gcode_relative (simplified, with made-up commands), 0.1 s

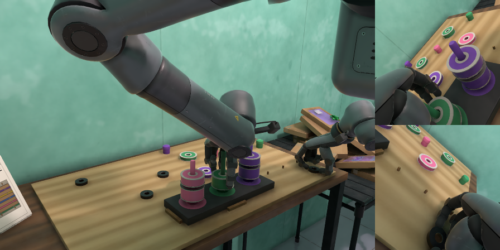R 350 -322 10, 1 -1 -100, 100 -5 1, 17, tips 17 22 107, 26 67 108, 6 44 75, -13 40 66. L 423 4 77, 1 0 -100, -89 46 0, 67, tips 17 -5 124, 27 -89 125, 6 -88 125, -13 -40 66. Camera -78 561 447, 72 -63 -31, -66 -75 0

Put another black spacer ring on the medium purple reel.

T1 G91 G1 X0.0 Y0.0 Z0.0 A0.0 B0.0 C0.0 S0.9
T1 M100 (thumb) 0.0 1.4 -0.1
T1 M100 (index) 0.0 -1.0 0.0
